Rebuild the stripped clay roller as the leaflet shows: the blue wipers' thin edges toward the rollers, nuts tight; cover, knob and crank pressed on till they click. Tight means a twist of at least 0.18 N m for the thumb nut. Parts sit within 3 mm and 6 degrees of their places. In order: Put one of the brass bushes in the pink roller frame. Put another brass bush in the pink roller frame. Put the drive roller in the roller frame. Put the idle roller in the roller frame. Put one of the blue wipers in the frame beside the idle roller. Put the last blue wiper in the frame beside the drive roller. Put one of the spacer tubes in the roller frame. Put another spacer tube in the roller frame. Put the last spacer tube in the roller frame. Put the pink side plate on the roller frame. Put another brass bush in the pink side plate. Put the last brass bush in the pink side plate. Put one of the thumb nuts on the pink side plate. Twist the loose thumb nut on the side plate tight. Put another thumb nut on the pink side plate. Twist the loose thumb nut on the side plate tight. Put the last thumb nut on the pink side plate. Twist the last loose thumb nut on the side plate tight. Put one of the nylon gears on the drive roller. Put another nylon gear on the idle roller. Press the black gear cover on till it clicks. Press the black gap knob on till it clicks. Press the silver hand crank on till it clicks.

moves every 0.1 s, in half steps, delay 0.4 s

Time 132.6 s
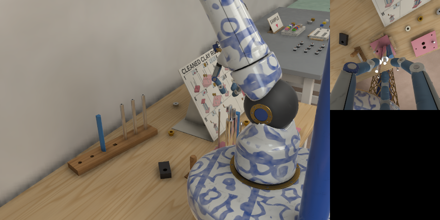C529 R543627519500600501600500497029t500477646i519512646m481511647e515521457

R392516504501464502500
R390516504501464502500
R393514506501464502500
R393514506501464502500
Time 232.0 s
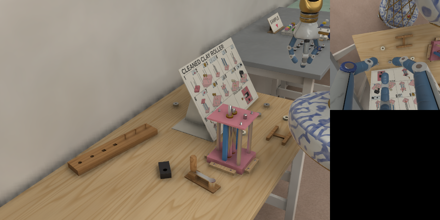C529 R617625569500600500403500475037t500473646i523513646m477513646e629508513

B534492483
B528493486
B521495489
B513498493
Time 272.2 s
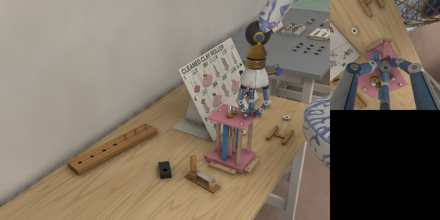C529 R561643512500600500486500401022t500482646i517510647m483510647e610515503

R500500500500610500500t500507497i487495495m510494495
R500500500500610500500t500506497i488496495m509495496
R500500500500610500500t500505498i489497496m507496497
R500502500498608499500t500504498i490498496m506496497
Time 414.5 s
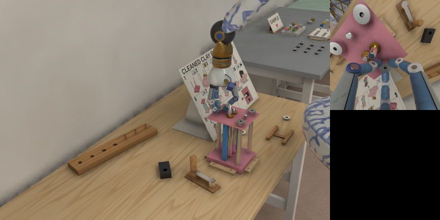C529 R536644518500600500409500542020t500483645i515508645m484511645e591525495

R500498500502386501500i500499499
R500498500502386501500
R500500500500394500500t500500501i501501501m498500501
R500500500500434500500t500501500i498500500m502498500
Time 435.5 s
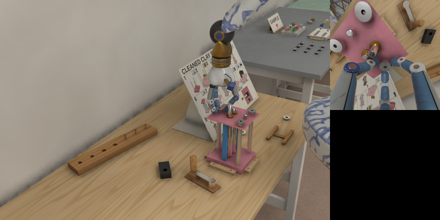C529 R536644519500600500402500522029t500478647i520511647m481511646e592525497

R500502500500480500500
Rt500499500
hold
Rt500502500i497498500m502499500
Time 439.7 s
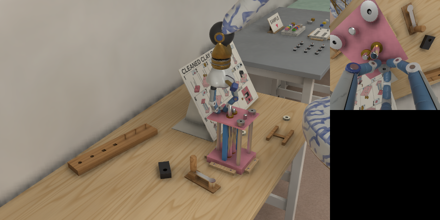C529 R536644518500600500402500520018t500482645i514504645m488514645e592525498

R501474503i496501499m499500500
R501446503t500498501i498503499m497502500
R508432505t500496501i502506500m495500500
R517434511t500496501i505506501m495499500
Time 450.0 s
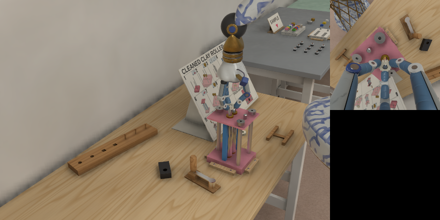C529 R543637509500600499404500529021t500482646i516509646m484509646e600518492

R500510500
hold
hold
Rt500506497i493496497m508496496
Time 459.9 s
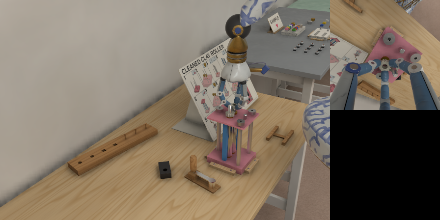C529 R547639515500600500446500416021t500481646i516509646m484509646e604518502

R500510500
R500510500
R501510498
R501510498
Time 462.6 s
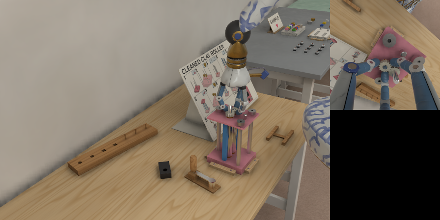C529 R547643514500600500446500416029t500477646i519511647m481511646e601520503

R500460500t500499500i501501500m499500500
R497442498t500496500i503502500m497502500
R486434496500502500500t500499500i501501500m499500500
R463448488501506498500t500495500i505503500m495503500
R432476477501512498500t500499500i501500500m499501500
R411502471498516499500t500494500i506503500m494503500
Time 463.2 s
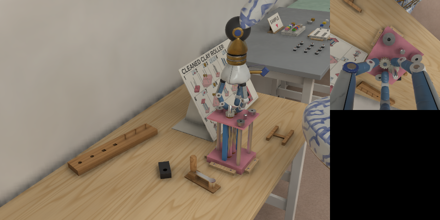C529 R547639514500600500446500416030t500477646i520512647m480512646e604518502

R406516468497518501500t500497500i502501500m498501500
R405520467499518502500t500494500i505503500m494503500
R403522466501518503500t500494500i505503500m495503500
R404524468501518503500m495503500
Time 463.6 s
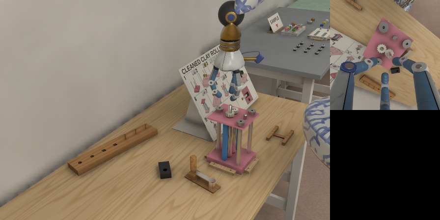C529 R539628512500600501442501419038t500473646i523514647m477513646e604518499

R404526468499518502500
R408536469499518502500
R413548472501516503500
R427564476501514503500
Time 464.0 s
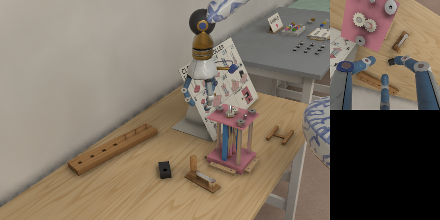C529 R518632504501600500431501427049t500467646i528516647m472516647e588528499

R445582481501510503500
R464596489501506503500
R482602495501504503500
R493602500
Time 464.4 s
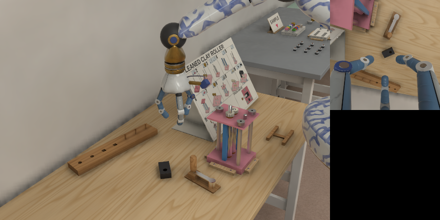C529 R498640498501600500423501437055t500464646i531518647m469518647e572545495

R497600501
R499584502499500502500
R501562503
R502536501
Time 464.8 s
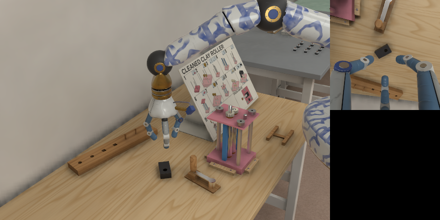C529 R489659495501600500419501441055t500464646i531518647m469518647e563562493

hold
R500502500
hold
hold
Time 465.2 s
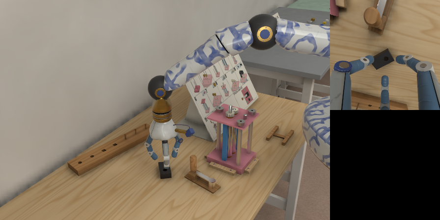C529 R489677495501600500419501441055t500464646i531518647m469518647e560574493

R499512502
R497530505500498500500
R495538504
R498534503
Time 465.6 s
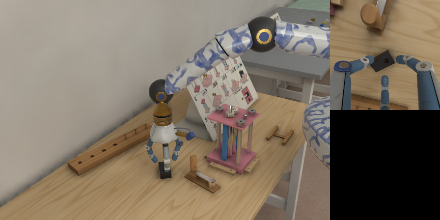C529 R489679495500600500419500441055t500464646i531518647m469518647e560575493

R500522500
R500508500
hold
Ri499500500
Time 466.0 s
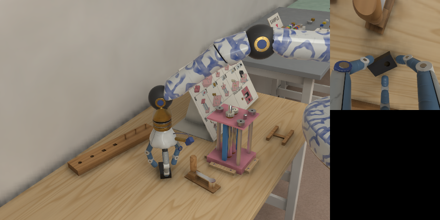C529 R489685495501600500420501440055t500464646i531518647m469518647e559580493

Rt500504500i495497500m504498500
hold
Rt500504500m504498500
Rt500504500i495497500m504497500
Rt500504500m504497500
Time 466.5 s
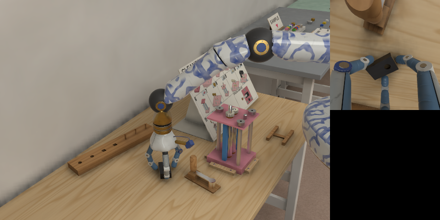C529 R489687495501600500420500440055t500464646i531518647m469518647e558582493

Rt500504500i495497500m504497500
Rt500500501i499499499m501500499
Rt500506498i491495496m509495496
Rt500512495i483491492m517491492
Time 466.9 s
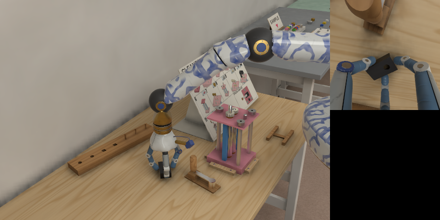C529 R489687495500600500420500440045t500469646i525515647m473516647e558582493

Rt500517493i479488490m521488491
Ri481489491m519489491
Rt500515494
hold
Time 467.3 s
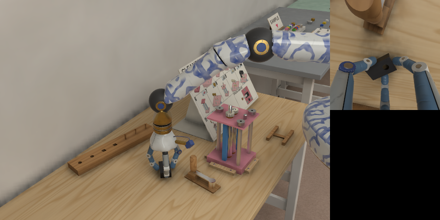C529 R489687495500600500420500440041t500471647i523513646m475514646e558582493

hold
R500480500i482490491m518488491
R500456500
R500432500
R504414501
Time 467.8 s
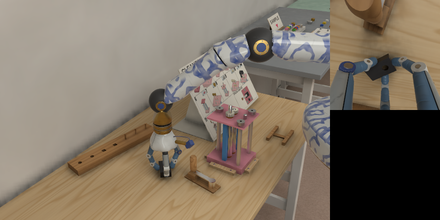C529 R489687495500600500420500440037t500472646i521512646m477514646e558582493

R511404502500504500500
R521400504500508500500
R535404509501512498500
R547410512499518497500
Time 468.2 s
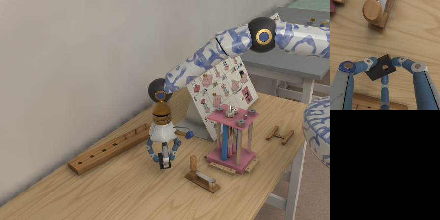C529 R489676495500600500420500440037t500472646i521512646m476513646e560575494

R560418515499524497500e550410497
R572426518499528497500
R578432520499530497500
R581436522499532497500
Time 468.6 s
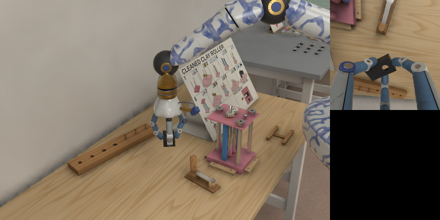C529 R494655497499600500415500447037t500472646i521512646m476513646e566556495

R583440523499532497500
R584440521499532497500
R584440521499532497500
R583444523499534497500
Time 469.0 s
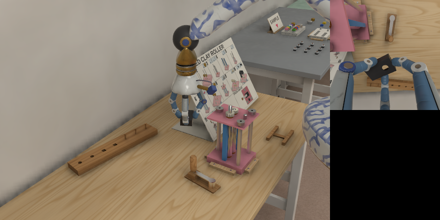C529 R510639501499600500406499466037t500472646i521512646m476513646e578537494

R581460522499534497500
R577486521499532497500
R558524517501524496500
R538556511501516496500
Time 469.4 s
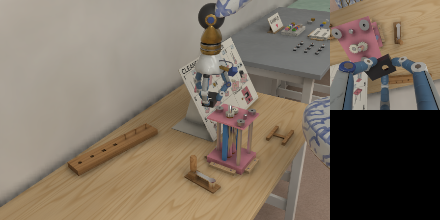C529 R528626505499600500401499490037t500472646i521512646m476513646e595522493

R518560505501508498500
R508546503m518487492
R502524501
R500508500
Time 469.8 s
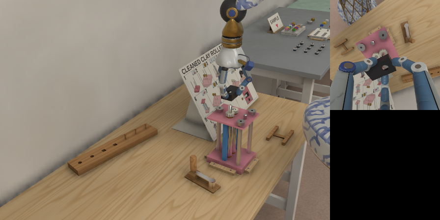C529 R542626509500600500401500511037t500472646i521512646m476513646e606515492

hold
hold
R498500499500498500500i484490492m518488491
R495502497500494500500
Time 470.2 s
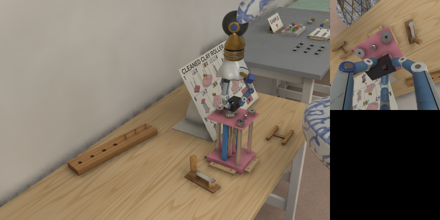C529 R544635510500600500401500513037t500472646i521512646m476513646e602517493

R493504496500494500500
R497508498
R500510500
R500510500
R500510500
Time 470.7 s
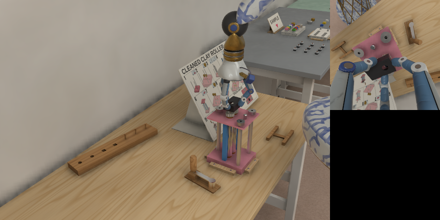C529 R544635509500600500401500511037t500472646i521512646m476513646e602517493

R500510500
R500510500
R500508500
R500508500
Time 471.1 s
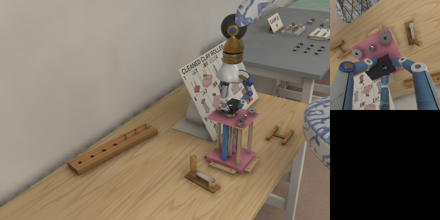C529 R543637509500600500400500510037t500472646i521512646m476513646e600518494

R500510500
R500510500
R500510500
R502508501
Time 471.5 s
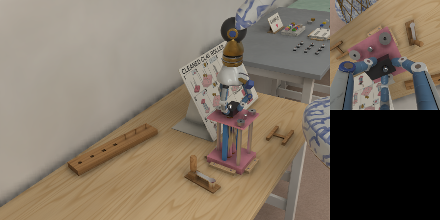C529 R543639509500600500400500510037t500472646i521512646m476513646e599519494

hold
R500500500
hold
hold
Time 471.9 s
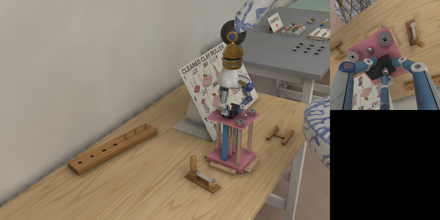C529 R543641509500600500400500510037t500472646i521512646m476513646e598520494

hold
Rt500516493i484489492m518487491
hold
Rt500518492i482488491m520485489
R502504501t500524489i475484485m527482483
R502510501t500525488i473483484m529481482
R500514500m528481482
R500516500
R502520501
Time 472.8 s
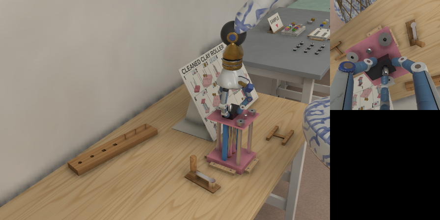C529 R543642509500600500400500510037t500472646i521512646m476513646e598520494

R502524501t500523490i472484482m529483483
R502528501
R499500502
hold
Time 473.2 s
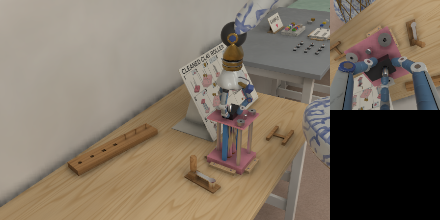C529 R543642509500600500400500510036t500473645i521512645m477513645e597520495

hold
hold
hold
hold
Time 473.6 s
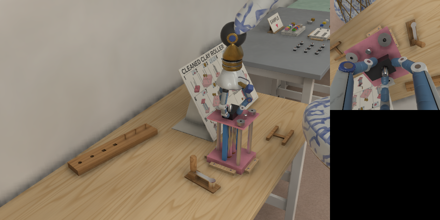C529 R543642509501600500400501510036t500473645i520511645m477513645e597520494

R500500500
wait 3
Rt500515494i482490491m519489491
Rt500503499i497498499m504498499
Rt500499500i501500500m499500500
Rt500499500i501501500m499501500
Rt500498500i501501500m499501500
hold
hold
